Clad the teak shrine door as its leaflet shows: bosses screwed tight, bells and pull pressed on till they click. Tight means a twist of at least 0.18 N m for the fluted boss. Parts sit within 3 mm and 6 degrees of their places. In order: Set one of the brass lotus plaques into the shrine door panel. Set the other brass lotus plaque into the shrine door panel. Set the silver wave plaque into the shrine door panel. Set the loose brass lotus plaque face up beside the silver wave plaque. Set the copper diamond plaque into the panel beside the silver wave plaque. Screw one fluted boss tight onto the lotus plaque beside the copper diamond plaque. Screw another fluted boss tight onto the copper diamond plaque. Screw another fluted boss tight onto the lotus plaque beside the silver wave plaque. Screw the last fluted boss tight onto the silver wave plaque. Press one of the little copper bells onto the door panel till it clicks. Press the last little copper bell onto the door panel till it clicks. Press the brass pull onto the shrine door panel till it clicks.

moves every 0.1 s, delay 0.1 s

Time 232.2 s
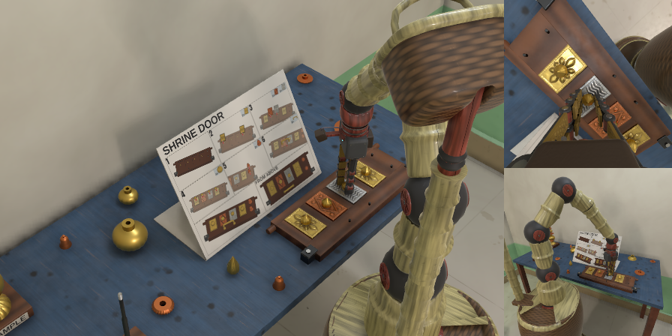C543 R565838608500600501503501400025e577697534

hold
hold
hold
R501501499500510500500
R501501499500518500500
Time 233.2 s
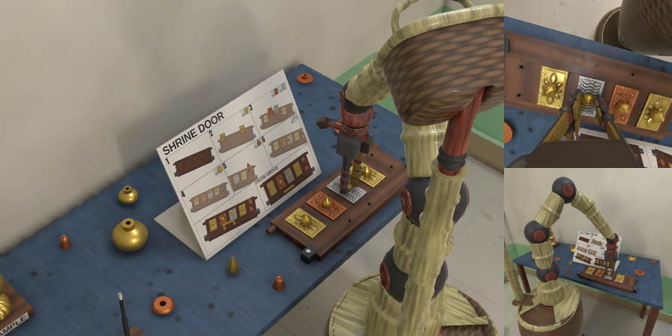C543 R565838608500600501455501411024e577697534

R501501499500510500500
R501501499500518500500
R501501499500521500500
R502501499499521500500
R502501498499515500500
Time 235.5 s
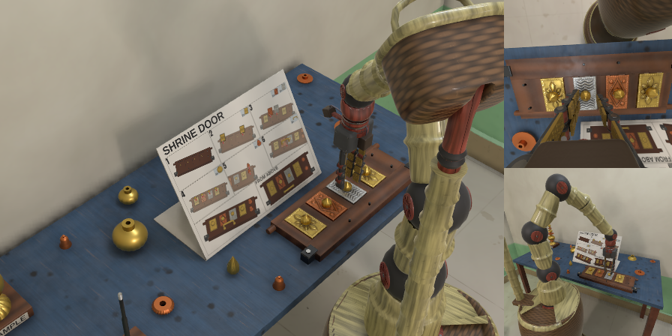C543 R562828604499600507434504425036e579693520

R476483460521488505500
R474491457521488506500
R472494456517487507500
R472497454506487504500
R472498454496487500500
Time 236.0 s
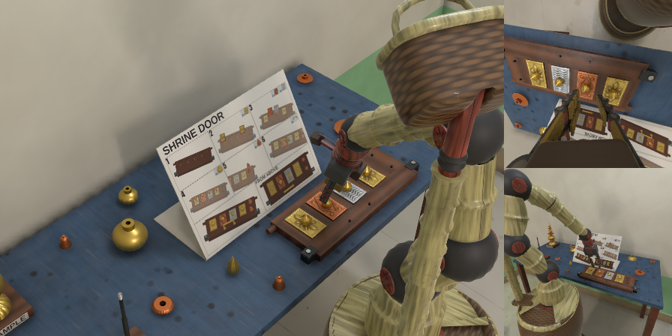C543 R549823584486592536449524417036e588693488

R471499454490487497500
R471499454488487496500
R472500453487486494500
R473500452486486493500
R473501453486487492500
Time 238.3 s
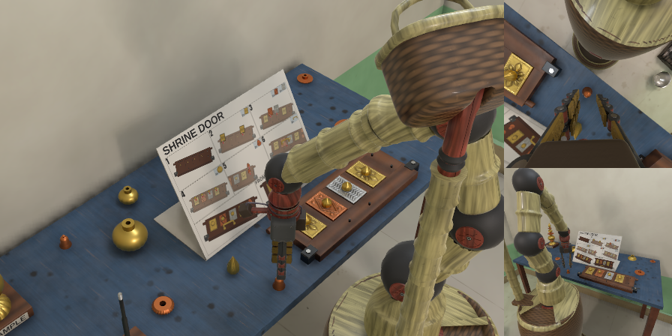C543 R520831535500600500495500400036e587691499

hold
hold
R500506501
R499514501
R499520501
R500522501
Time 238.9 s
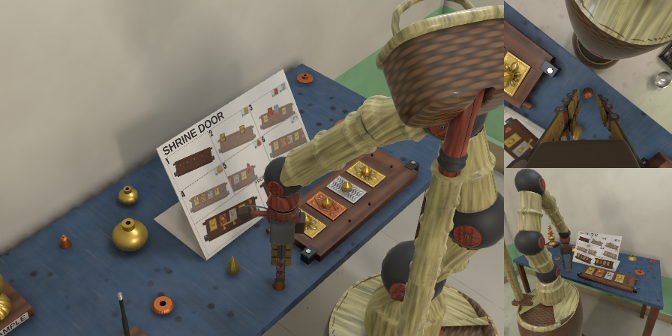C543 R519835536500600500495500400036e584692501

R501518501
R502512500500500500473
R501506500
R501503500
hold
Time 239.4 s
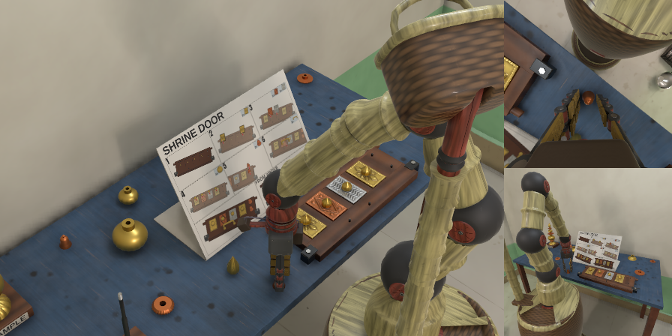C543 R519843536500600500496500400036e577693505

hold
R501499501
hold
hold
hold
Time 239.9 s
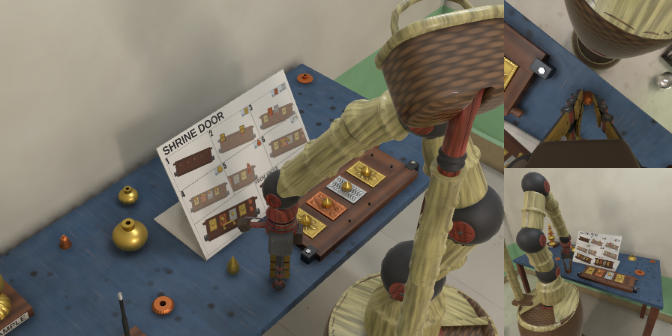C543 R519843536500600500496500400020e576693505

hold
hold
hold
Re495496503
hold
R501499500
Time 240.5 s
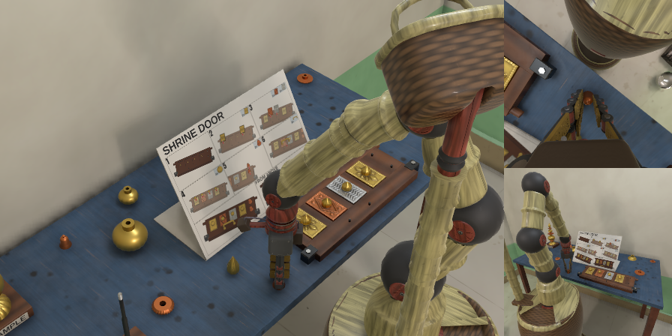C543 R519843536500600500496500400020e576693505

R501493500
R502482500
R506470507501500501500
R514462517501500502500
R523464529502500504500
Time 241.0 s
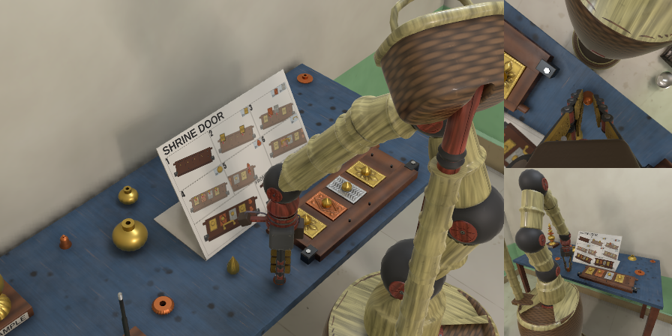C543 R520836537500600500496500400020e581691502

R530473538505500504500
R534483543507500504500
R536490545509500504500
R536493546511500504500
R537495546513501503500
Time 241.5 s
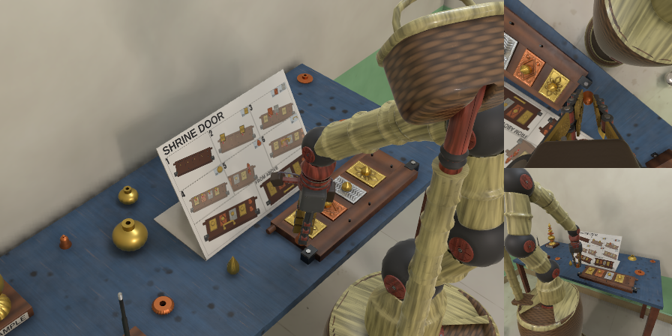C543 R535824556491599508496508400020e593691489

R538496546514501502500
R538497546515501500500
R539498546515501498500
R538498546516501498500
R539498547515502497500
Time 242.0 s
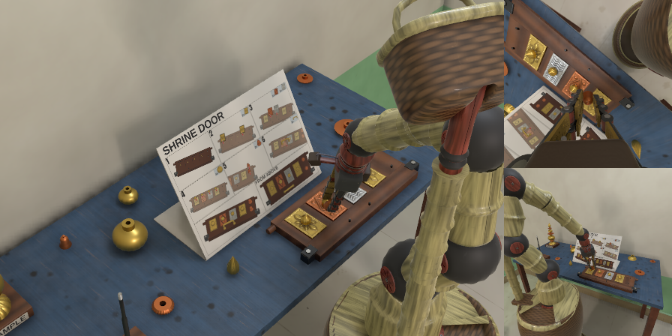C543 R554823579487594531494530405020e590692484

R539499546513502496500
R538500545505502494500
R537501542494501493500
R502498499501500500500
R501498499
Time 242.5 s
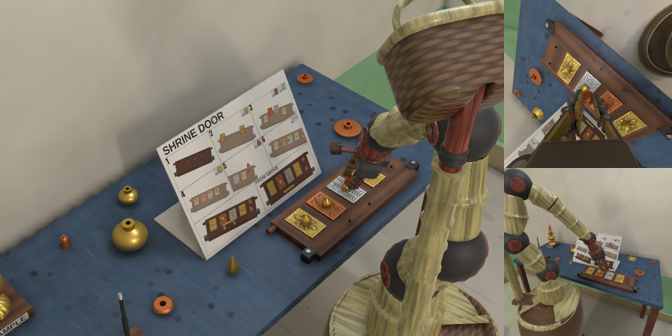C543 R566823595490589545494544411020e586692488

hold
hold
hold
R507494507498500499500
R515490516495500497500
R501499499500500500500
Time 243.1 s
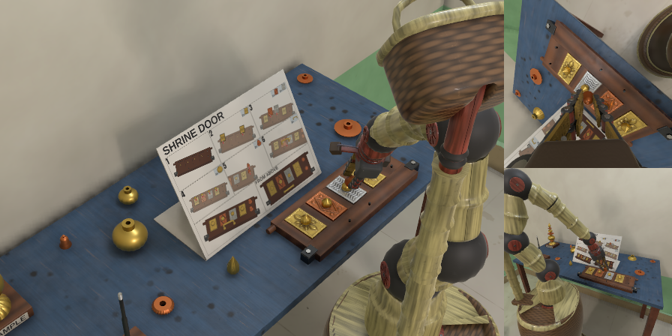C543 R566822595490589545495544411020e586692489

hold
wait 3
R499499504493500499500
R498499509485500497500
R499500514481500496500
R501501517482500496500
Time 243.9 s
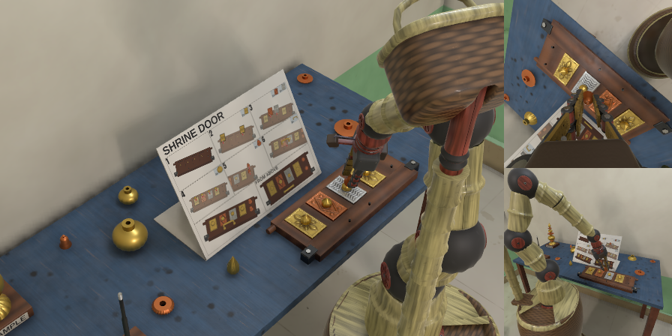C543 R565822598493594532496532405020e584691495

R508500521483500497500
R516498525484500497500
R526498531488500497500
R535499535492500498500
R540500535496500499500
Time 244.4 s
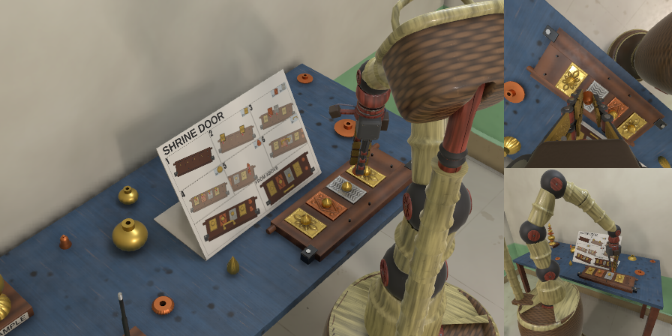C543 R575823613499600503497503400020e582693528

R541502532498501499500
R537504528
R531506523
R523508517501500499500
R517510512
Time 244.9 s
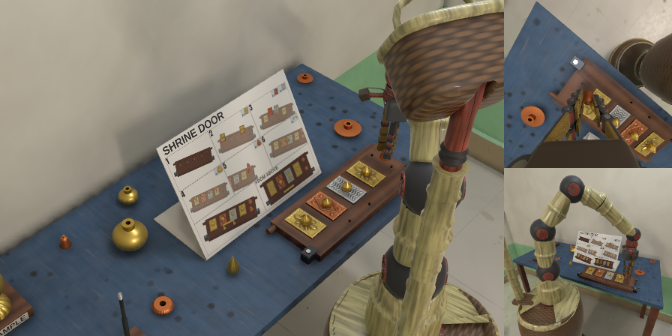C543 R592825627499600500496500400020e586697541

R510510506
R505508503
R502505500
R501503499
hold
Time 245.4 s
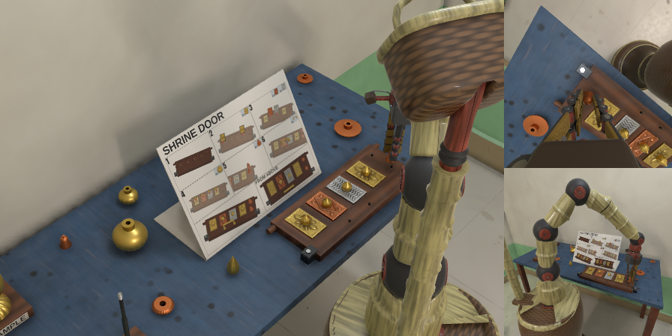C543 R596830630500600501496501400020e588700546

hold
R500499499
hold
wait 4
R500498497
hold
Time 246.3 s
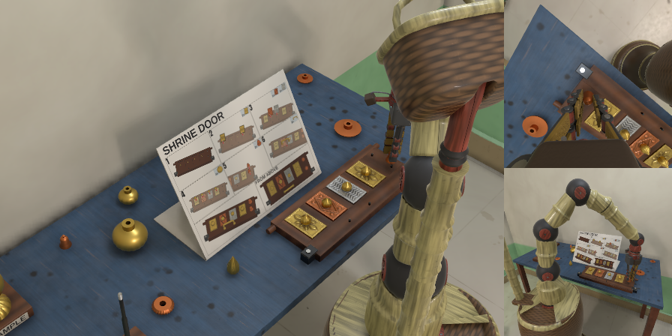C543 R596831630500600501496501400020e588700547

hold
hold
R501499498
R502500496
R503502496
R502503497
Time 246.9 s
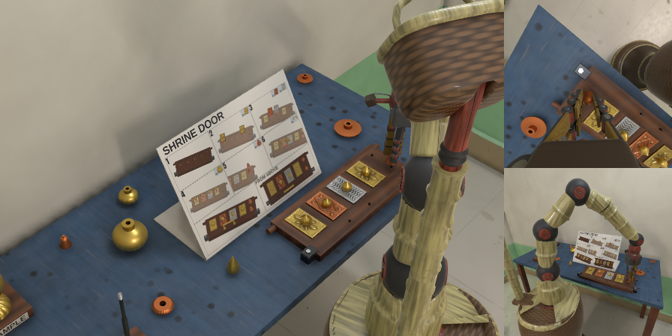C543 R596831629500600501496501400020e588700546

R501504498
R501504498500500499500
R501504498
R500504498500500500500
R500504499
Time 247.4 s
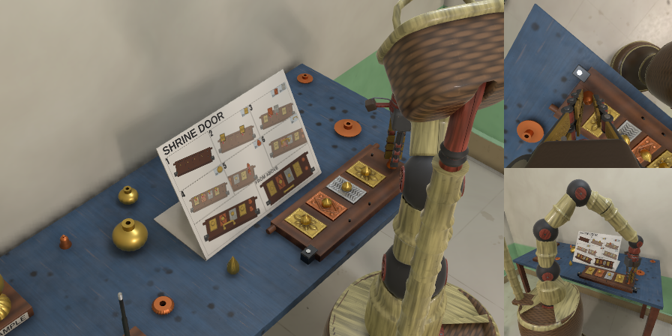C543 R597834628500600501496501400020e588701548

R500505498
R501508497
R501509497
R501511497
R501514497
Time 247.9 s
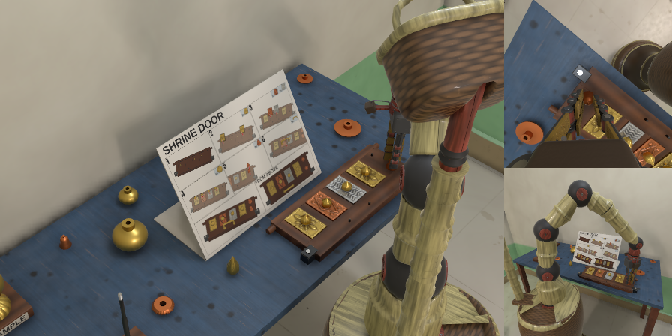C543 R597836629500600501496501400020e588701549

R501515497
R501516497
hold
hold
R501510496
R501504496
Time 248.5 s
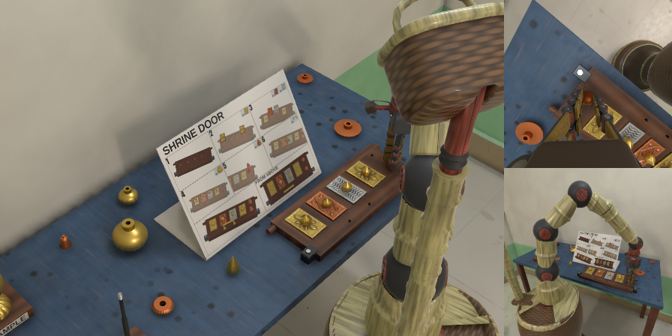C543 R597836629500600501496501400020e588702550

R501500497
R501497497
R501496497
hold
hold
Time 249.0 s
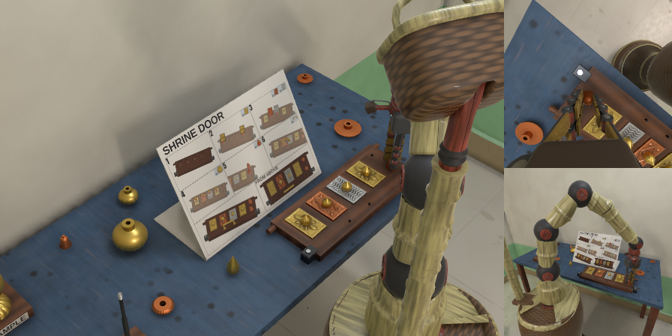C543 R597836629500600501496501400020e588701549

R501497497499500500514
hold
R501498497
R501496497
R501486497
R498476497500500500511
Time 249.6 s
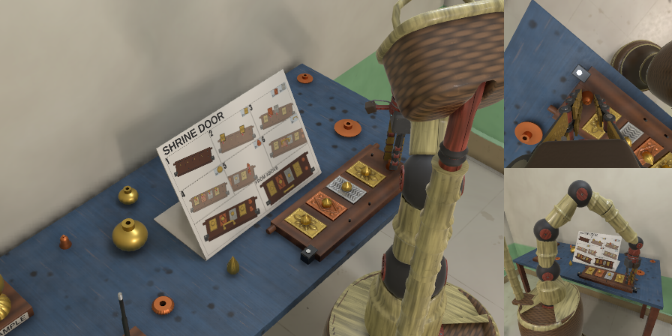C543 R597836628500600501496501400028e588701549

R485471489501498500500
R471472478501497499500
R461476470502497499500
R457482467503497500500
R455486466504496501500
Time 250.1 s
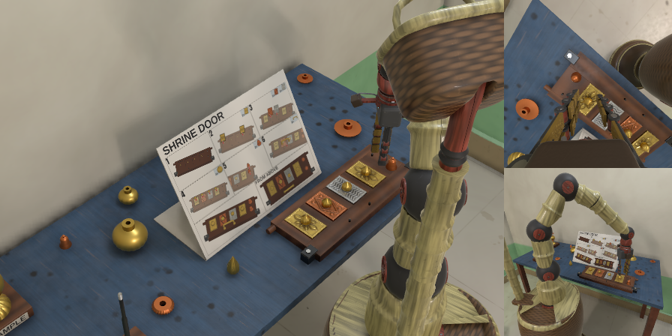C543 R584823619501600504499504400036e584695535

R455488466504496502500
R454488466504496503500
R454489466504496503500
R454489466506496504500
R453490467509496506500
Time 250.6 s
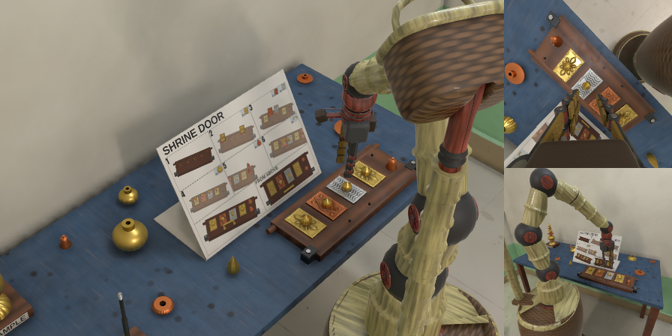C543 R560817602498599513507513401036e581690513

R454490468512496508500
R455490469514497510500
R459490472514497512500
R462490475513496514500
R462491476510495513500
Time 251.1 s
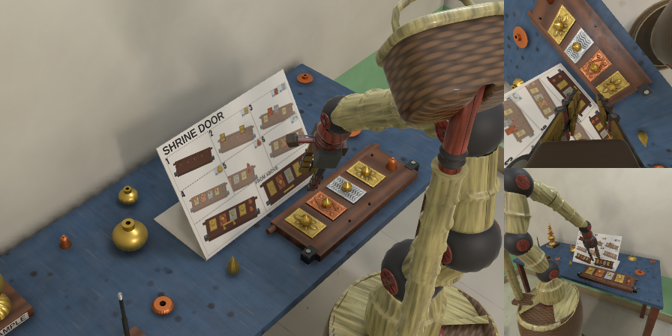C543 R537813587482592535509537407036e589691490

R460492475506495512500
R456492473501495510500
R453491470498495508500
R450490469496494507500
R449491470495494506500
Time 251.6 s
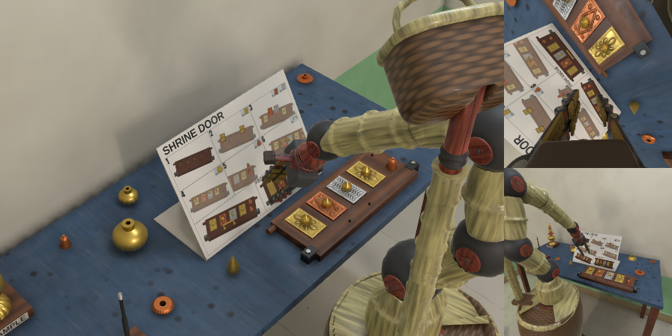C543 R514809573464585539510545411036e599692484

R449492472495494505500
R448493473495494505500
R447493474495494505500
R447494475495494504500
R446496478496495503500
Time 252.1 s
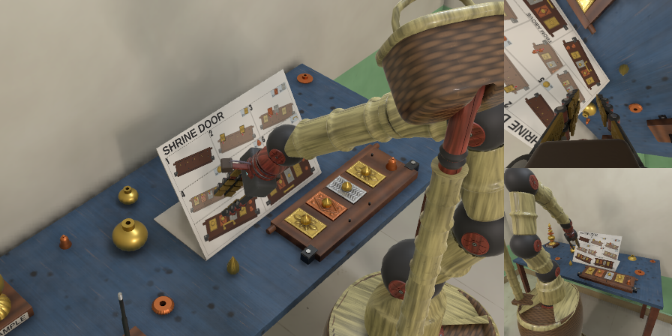C543 R487805559455585528516539409036e594691494

R445498481496495502500
R444499484495495499500
R444501487495495496500
R443503492495495493500
R444506496495495491500
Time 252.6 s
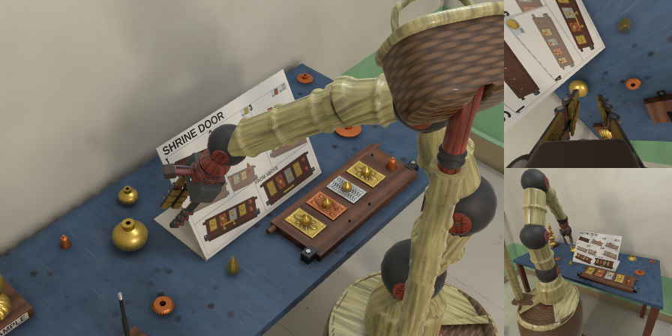C543 R458805551456588518525531408036e574690505

R444508500495496490500
R446510503495496489500
R446511507496496488500
R448513510496496487500
R450515512496497487500
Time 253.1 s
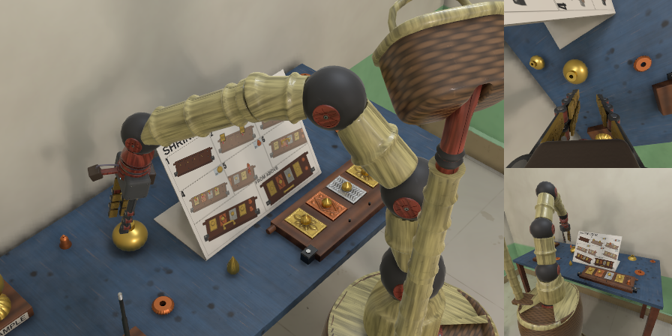C543 R429810552476597508536517408036e538699516

R452515514496498488500
R454515515497498490500
R456516516497499492500
R461516516498500495500
R465516515499500497500
